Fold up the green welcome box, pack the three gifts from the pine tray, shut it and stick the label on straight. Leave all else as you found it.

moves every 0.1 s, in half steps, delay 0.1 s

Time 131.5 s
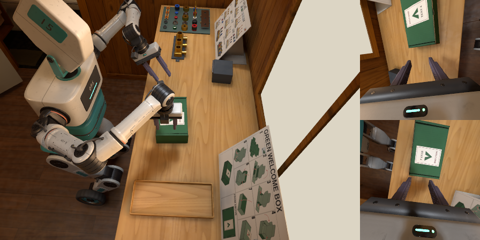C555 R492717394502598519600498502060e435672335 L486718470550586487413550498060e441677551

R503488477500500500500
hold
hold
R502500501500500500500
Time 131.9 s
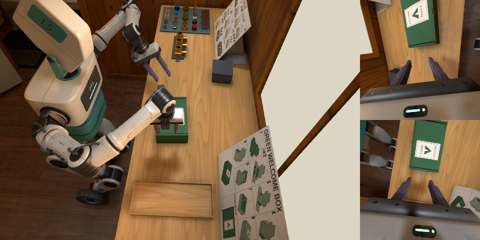C555 R492714387502598521600498502060e433673332 L486719470550586487413550498060e441677551

hold
R501502503500500500494
R502512517
R507522535497500501482
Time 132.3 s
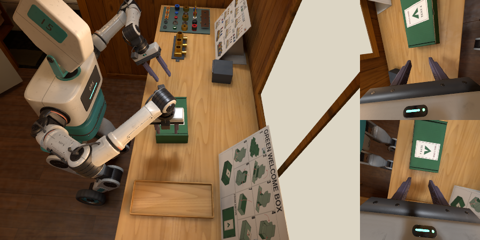C555 R493714387502598521600498502060e433673333 L486719470550586487413550498060e441677551

R511532553496500500500
R513540567496500500489
R513544570496500500500
R514544568496500500495
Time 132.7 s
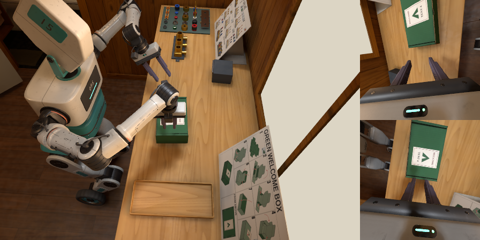C555 R495722400501598518600498502030e438674339 L486719470550586487413550498060e441677551

R510546564494500499500
R506546555492500498500
R502546544494500499500e516502535
R501544530496500500500e512506524
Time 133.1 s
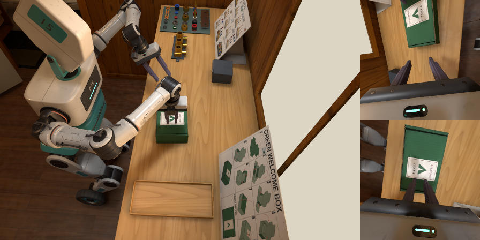C555 R497732413501599512600498502025e445676350 L486719470550586487413550498060e441677551

R501540516
R500536504
R500520500
hold
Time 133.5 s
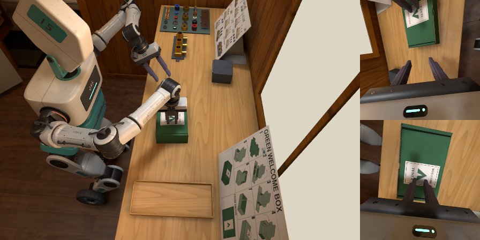C555 R497739416502599511600497502026e447678353 L486718470550586487414550498060e441677551

R500516500499500502500
hold
hold
R499490497
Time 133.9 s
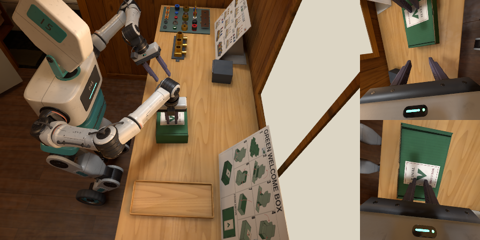C555 R497739416503599510600497502025e447677353 L486719470550586487414550498060e441677551

R499464493501500503508
R495442475504500500500
R491440452506500501518
R490446432506500501500
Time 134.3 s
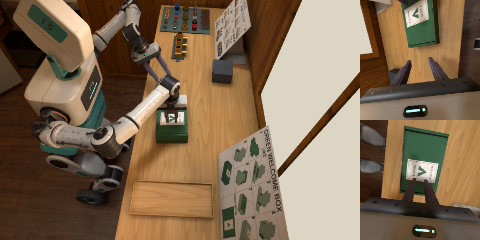C555 R496730413502599512600498502037e445675351 L486719470550586487413550498060e441677551

R489452425508500502510
R487452421509500500500
R488454422507500499506
R491462435506500501500
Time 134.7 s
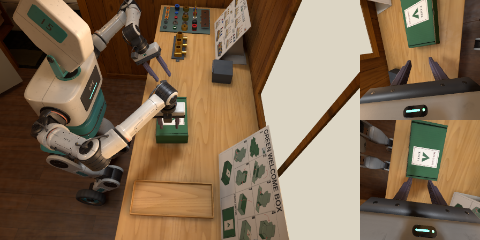C555 R494719396502598518600497502060e438673339 L486719470550586487413550498060e441677551

R492472453
R495484475502500501500
hold
hold
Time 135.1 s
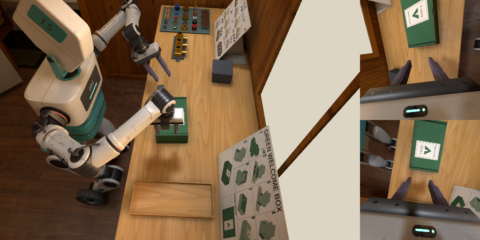C555 R492714387502598521600498502060e433673332 L486719470550586487413550498060e441677551

R502502501
hold
hold
hold
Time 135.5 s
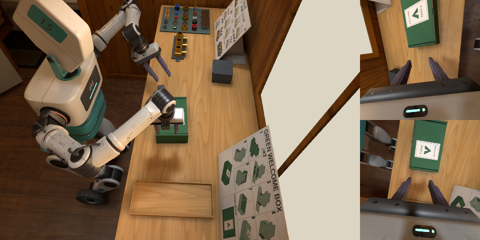C555 R493714387502598521600498502060e433673332 L486719470550586487413550498060e441677551

hold
hold
hold
hold
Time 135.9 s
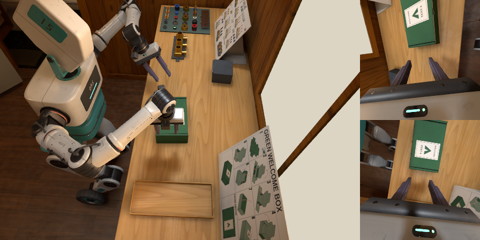C555 R493714387502598521600498502060e433673332 L486719470550586487413550498060e441677551

hold
hold
hold
hold
